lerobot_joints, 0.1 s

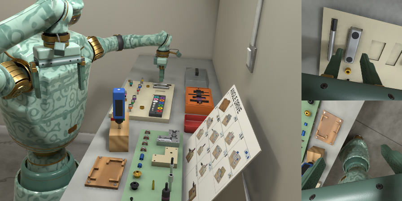R joints 154 64 -100 112 -117 151 -156, 378 -316 312, 1 0 -100, -53 -84 0, 110. L joints 138 103 -114 113 132 -127 72, 358 525 79, 1 0 -100, 27 -96 0, 35. Torso joints 226. Base. Camera 904 -939 631, -35 85 -40, 92 40 4
{"right_j1.pos": 154.2, "right_j2.pos": 64.0, "right_j3.pos": -99.8, "right_j4.pos": 112.2, "right_j5.pos": -117.1, "right_j6.pos": 151.1, "right_j7.pos": -156.4, "right_grip.pos": 100, "left_j1.pos": 138.0, "left_j2.pos": 102.7, "left_j3.pos": -114.2, "left_j4.pos": 112.9, "left_j5.pos": 131.9, "left_j6.pos": -127.0, "left_j7.pos": 72.4, "left_grip.pos": 32, "t1.pos": 225.7, "forward.pos": 0.0, "left.pos": 0.0, "turn_left.pos": 0.0}

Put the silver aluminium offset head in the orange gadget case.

{"right_j1.pos": 154.2, "right_j2.pos": 64.0, "right_j3.pos": -99.8, "right_j4.pos": 112.2, "right_j5.pos": -117.1, "right_j6.pos": 151.1, "right_j7.pos": -156.4, "right_grip.pos": 100, "left_j1.pos": 138.0, "left_j2.pos": 102.7, "left_j3.pos": -114.6, "left_j4.pos": 112.9, "left_j5.pos": 131.3, "left_j6.pos": -126.4, "left_j7.pos": 71.9, "left_grip.pos": 32, "t1.pos": 225.7, "forward.pos": 0.1, "left.pos": -0.1, "turn_left.pos": 0.0}
